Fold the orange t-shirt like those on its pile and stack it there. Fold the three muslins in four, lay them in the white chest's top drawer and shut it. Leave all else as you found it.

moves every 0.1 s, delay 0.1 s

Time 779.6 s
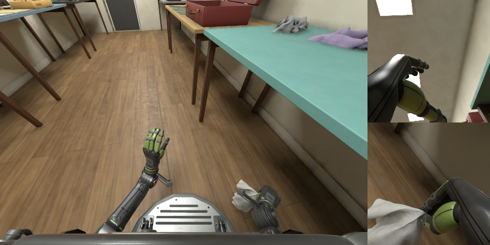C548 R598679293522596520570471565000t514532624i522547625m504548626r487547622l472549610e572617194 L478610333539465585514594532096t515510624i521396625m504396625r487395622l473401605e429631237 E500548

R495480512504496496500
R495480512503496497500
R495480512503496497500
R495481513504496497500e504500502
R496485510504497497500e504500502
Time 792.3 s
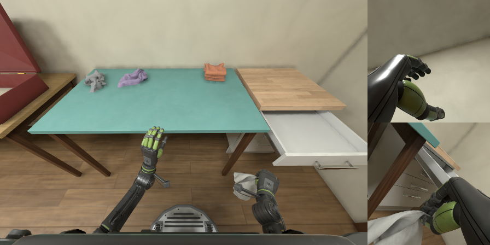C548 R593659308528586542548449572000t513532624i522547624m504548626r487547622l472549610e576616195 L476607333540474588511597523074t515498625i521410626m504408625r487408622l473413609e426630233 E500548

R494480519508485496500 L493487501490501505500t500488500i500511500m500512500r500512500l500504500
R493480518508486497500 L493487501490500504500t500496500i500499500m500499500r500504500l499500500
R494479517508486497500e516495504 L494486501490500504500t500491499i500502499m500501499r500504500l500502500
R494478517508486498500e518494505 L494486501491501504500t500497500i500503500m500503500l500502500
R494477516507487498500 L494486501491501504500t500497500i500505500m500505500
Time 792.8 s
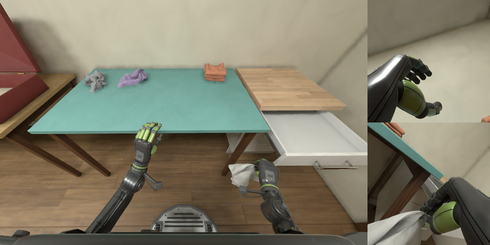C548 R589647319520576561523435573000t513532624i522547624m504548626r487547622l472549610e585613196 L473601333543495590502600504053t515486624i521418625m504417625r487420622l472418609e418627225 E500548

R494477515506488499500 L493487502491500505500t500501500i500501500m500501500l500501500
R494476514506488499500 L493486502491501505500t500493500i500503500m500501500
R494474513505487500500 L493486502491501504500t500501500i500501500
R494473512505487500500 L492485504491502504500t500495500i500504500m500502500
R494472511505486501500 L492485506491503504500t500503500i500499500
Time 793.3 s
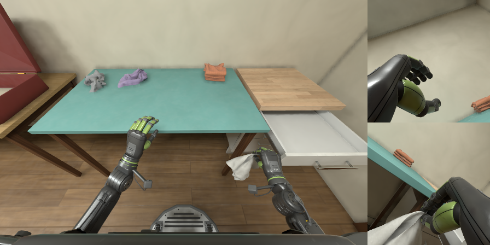C548 R585634326504569572505427569000t513532624i522547624m504548626r487547622l472549610e595609200 L470594333544515588493599487045t515482624i521423626m504421625r488421622l472419609e412624222 E500548

R494471511504486501500 L491484507491503503500i500499500
R494470510504486501500 L491484508491504503500
R494469510504486502500 L491484509491505503500
R494468510504486502500 L491484510491505503500
R494469510504487502500 L491484511491506502500
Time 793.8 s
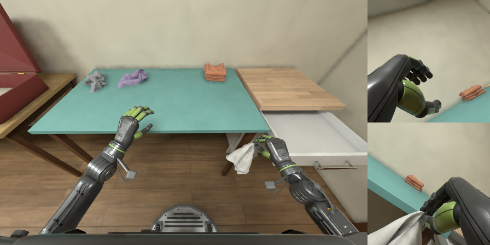C548 R581617331483563576489422562000t513532624i522547624m504548626r487547622l472549610e608602206 L466586336550533580485594470047t515484624i521422626m504422625r488421622l472419609e401619230 E500548

R494469509503488502500 L491485512490506502500
R493468509502489502500 L492486513490506502500
R492469510502490502500 L493486512491506501500
R492469510502491502500 L493487512491506501500
R491470510501493502500 L494488512491506501500
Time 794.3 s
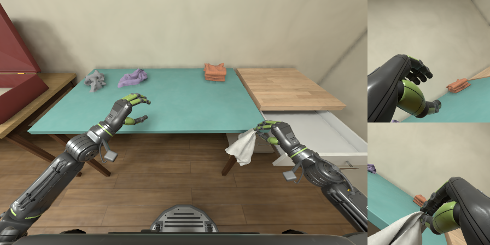C548 R577600336464558573479419554000t513532624i522547624m504548626r487547622l472549610e619593215 L462579342557548566477587456047t515484624i521422626m504422625r488421622l472419609e385606244 E500548

R490472509500495501500 L495490511491505501500
R494483506 L496494506
R498494502
L500499500500500500500
L500499500
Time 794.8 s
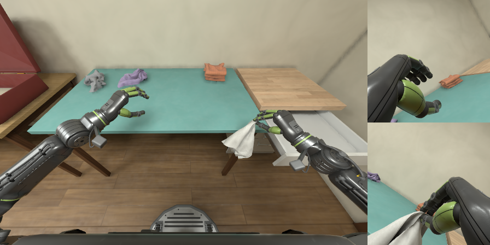C548 R574591339459557571477418553000t513532624i522547624m504548626r487547622l472549610e625585222 L460576345560555558473582449047t515484624i521422626m504422625r488421622l472419609e376591251 E500548

hold
hold
R496491503500498500500 L499497503497502501500
R492478508500497501500 L498494508493504501500
R488470511499497501500 L496492512491504500500e489468516
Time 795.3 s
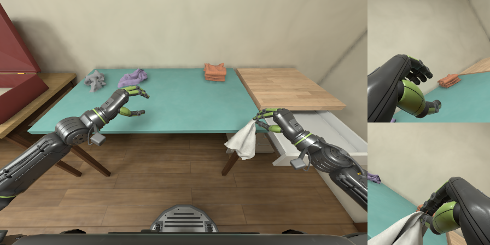C548 R572588340458557570476418552000t513532624i522547624m504548626r487547622l472549610e626584223 L460575346561558554471580447047t515484624i521422626m504422625r488421622l472419609e375589253 E500548

R486469511498497500500 L495492513490504499500e494474516
R485469510498497500500 L495492513490504499500
R485469510498497501500 L496492513490504499500
R486472509498498501500 L497493512491504498500
R488474509498498500500 L497494511492504498500
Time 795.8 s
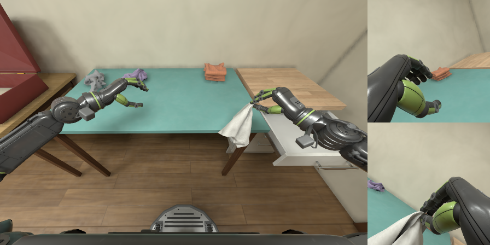C548 R565571345453559566474420554000t513532624i522547624m504548626r487547622l472549610e633565236 L459572352566566537468569435047t515484624i521422626m504422625r488421622l472419609e373577262 E500548

R488477508498498500500 L497495510492503498500
R489482506 L498496507493502499500
R491486504499499499500 L499497505495502499500
R492488503498499499500e500488510 L499497505496501499500
R492487503e499491510 L499497505496501498500
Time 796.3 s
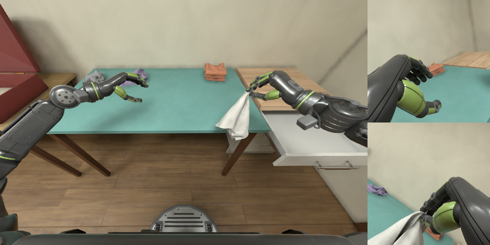C548 R559562349452561562472422555000t513532624i522547624m504548626r487547622l472549610e633551244 L458570356569568525466561429047t515484624i521422626m504422625r488421622l472419609e376579268 E500548

R489485505498499500500e498487513 L499497506495502498500
R484481509497499500500e496479519 L498496509493502498500
R481479511497499499500 L498497511491502497500
R480481512497499499500 L498499511490502496500
R479483512498500499500 L499499511491501496500
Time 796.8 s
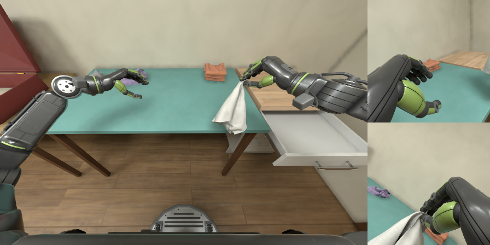C548 R551553353451565558470425559000t514532624i522547624m504548626r487547622l472549610e631542253 L457569361573567513466553422047t515484624i521422626m504422625r488421622l472419609e379580274 E500548

R478485512498500499500 L499499510491501497500
R477486512497500499500 L499499509491500497500
R476487513497501499500 L500499508492499496500
R475487513497501498500 L500501508492499496500
R474488513497501498500 L501501508492499496500
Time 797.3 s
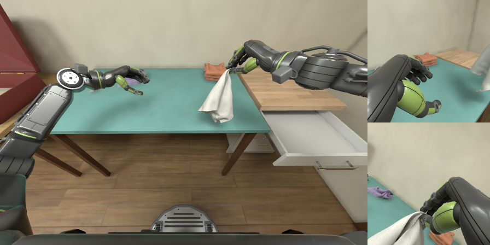C548 R538546361453570554469429563000t514532624i522547624m504548626r487547622l472549610e624528266 L457569366578563502469541414047t515484624i521422626m504422625r488421622l472419609e384580281 E500548

R472489514497502498500 L502502508492499495500
R471491515496502499500 L502502507493498495500
R470491516496501498500 L502502507493497495500
R470493516497502498500 L502502507493497495500
R473494513497502498500 L502503505494498496500
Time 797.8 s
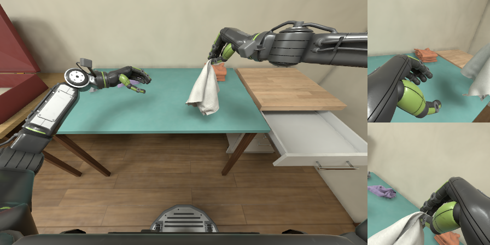C548 R523542370457575550467436569000t514532624i522547624m504548626r487547622l472549610e610514278 L459570371583555495475530408047t515484624i521422626m504422625r488421622l472419609e387580284 E500548

R480497510497501499500 L502502504495498497500
R489497505499501500500 L502501502497498498500
hold
hold
L501498498
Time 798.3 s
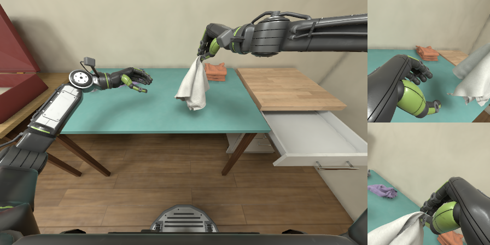C548 R515541374459578548468438572000t514532624i522547624m504548626r487547622l472549610e600508284 L459571372586551494478525406047t515484624i521422626m504422625r488421622l472419609e388581285 E500548

hold
R500499499
hold
L501499498
R501498498
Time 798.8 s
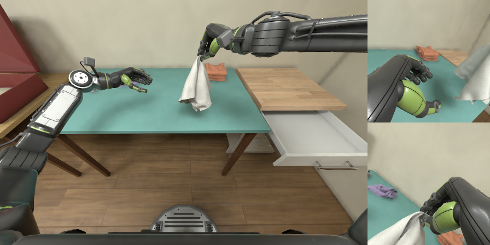C548 R515541374459577548468438572000t514532624i522547624m504548626r487547622l472549610e601509284 L459571372586551494478526406047t515484624i521422626m504422625r488421622l472419609e388581285 E500548

hold
L501498499
hold
hold
hold
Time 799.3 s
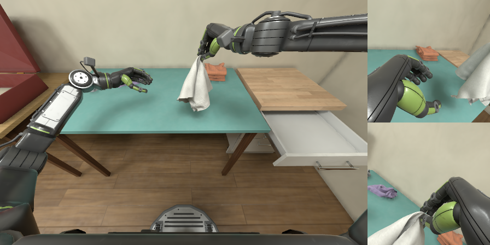C548 R515541373459577548468438572000t514532624i522547624m504548626r487547622l472549610e601508284 L460571372586551494478526406047t515484624i521422626m504422625r488421622l472419609e388581285 E500548

hold
hold
hold
hold
hold
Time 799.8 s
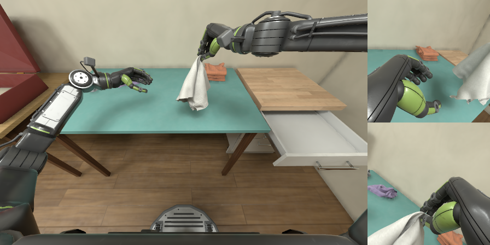C548 R515541373459577548468438572000t514532624i522547624m504548626r487547622l472549610e601508284 L460571372586551494478526406047t515484624i521422626m504422625r488421622l472419609e388581285 E500548

hold
hold
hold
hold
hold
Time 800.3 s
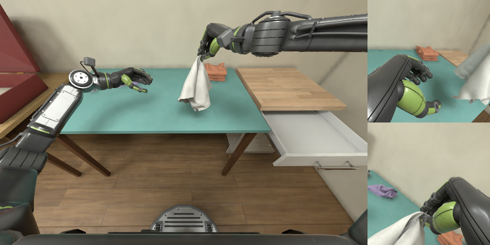C548 R515541373459577548468438572000t514532624i522547624m504548626r487547622l472549610e601508284 L460571372586551494478526406047t515484624i521422626m504422625r488421622l472419609e388581285 E500548

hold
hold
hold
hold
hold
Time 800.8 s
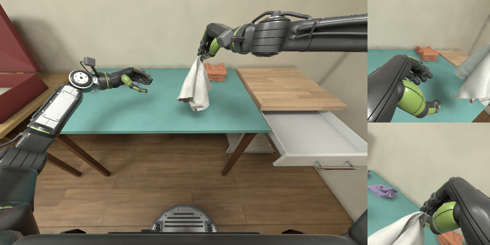C548 R515541373459577548468438572000t514532624i522547624m504548626r487547622l472549610e601508284 L460571372586551494478526406047t515484624i521422626m504422625r488421622l472419609e388581285 E500548

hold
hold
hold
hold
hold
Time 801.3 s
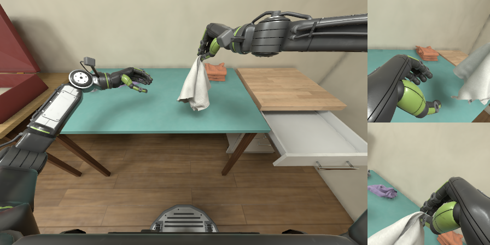C548 R515541373459577548468438572000t514532624i522547624m504548626r487547622l472549610e601508284 L460571372586551494478526406047t515484624i521422626m504422625r488421622l472419609e388581285 E500548

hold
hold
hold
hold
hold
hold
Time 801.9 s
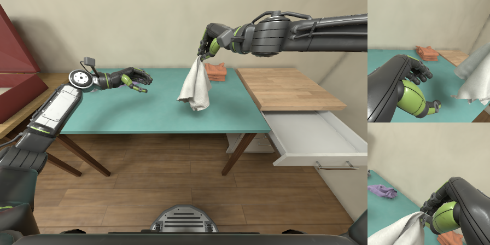C548 R515541373459577548468438572000t514532624i522547624m504548626r487547622l472549610e601508284 L460571372586551494478526406047t515484624i521422626m504422625r488421622l472419609e388581285 E500548

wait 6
L501499494504500502500t500495500i500505500m500505500r500505500l500505500
L501498490508500504500e492498491
L501498485511500505500t500495500i500505500m500505500r500505500l500505500
L503499482514499506500t500499500i500501500m500501500r500504500l500504500
L504500481515499506500t500496500i500503500m500501500
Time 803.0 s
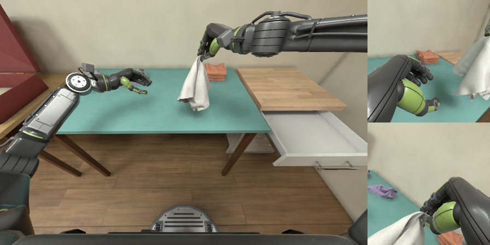C548 R515541373459577548468438572000t514532624i522547624m504548626r487547622l472549610e601508284 L460571368583556502477536410037t515479624i521427626m504427625r488426622l472425609e385581282 E500548

L504500482515499506500t500498500i500502500m500502500
L504501483515498505500t500494499i500504499
L505502483516498504500t500499500i500501500m499500500
L506502483516498504500m500501500
L506502483515497503500t500502500
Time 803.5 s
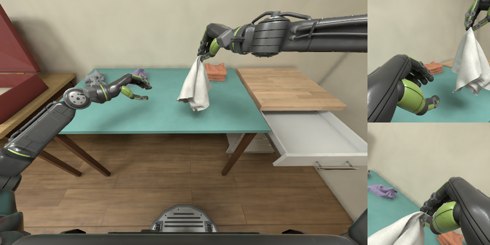C548 R515541374459577548468438572000t514532624i522547624m504548626r487547622l472549610e601509284 L462573359576561523475559423031t515475624i521430625m504428625r488429622l472427609e379582271 E500548

L506503484515496502500t500501500i500499500
L506504485515496502500
L506504486515497501500
L507505486515497500500
L509506486516496500500
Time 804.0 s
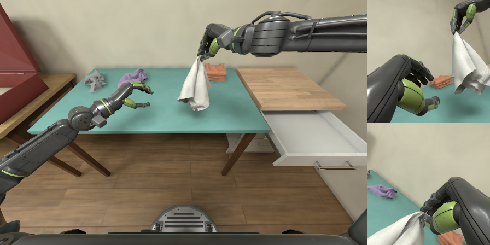C548 R515541374459577548468438572000t514532624i522547624m504548626r487547622l472549610e601509285 L464575353572553545478578442032t515477624i521429625m504429625r488429622l472427609e376583262 E500548

L510507486516496499500
L510509486515496499500
R501499499 L511510486515495498500
L511511487515495497500
L512512488515495497500
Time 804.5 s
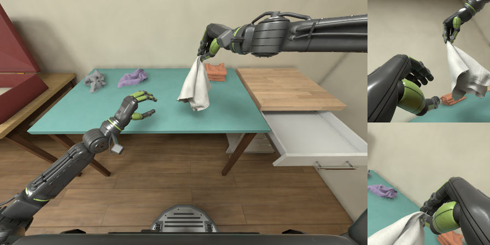C548 R515541374459577548468438572000t514532624i522547624m504548626r487547622l472549610e601509285 L469580346568535565485593465032t515477624i521429625m504429625r488429622l472427609e384602252 E500548

L514513489515495496500
L515514490515495495500
L515514490514496495500
L516513491514496494500
L517513493514495493500
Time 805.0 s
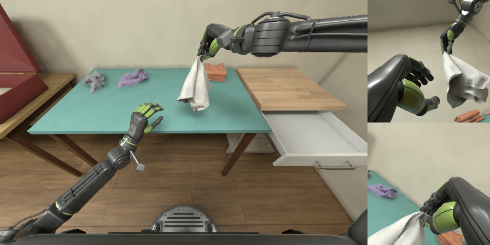C548 R515541374459577548468438572000t514532624i522547624m504548626r487547622l472549610e600509285 L476586342563509577495600492032t515477624i521429625m504429625r488429622l472427609e395614246 E500548

L518513495514495493500
L518512496514496493500
L519511498513496492500
L523510501513495492500
L527509504513496492500
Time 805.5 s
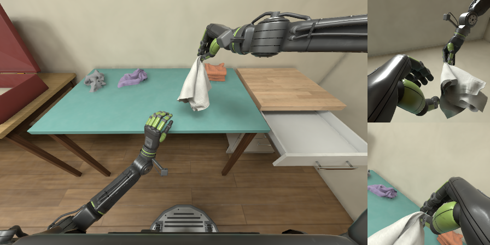C548 R515541374459577548468438572000t514532624i522547624m504548626r487547622l472549610e600509285 L486592340554479582510598518032t515477624i521429625m504429625r488429622l472427609e411624249 E500548

L531509507513497492500
L534509509513496492500
L536509511513497491500
L536508512512498492500
L530506510509498494500
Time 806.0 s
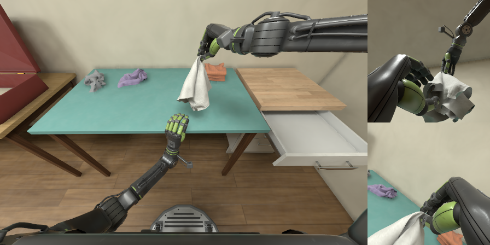C548 R515541374459577548468438572000t514532624i522547624m504548626r487547622l472549610e600509285 L504597345543451576523587543032t515477624i521429625m504429625r488429622l472427609e437628262 E500548

L521504507506499496500
L510502503503500498500e515493515
hold
hold
hold
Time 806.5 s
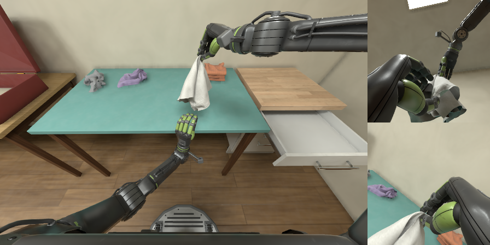C548 R515541374459577548468438572000t514532624i522547624m504548626r487547622l472549610e600508284 L511598348539442572527582551032t515477624i521429625m504429625r488429622l472427609e452624273 E500548

hold
hold
hold
L498500500
hold
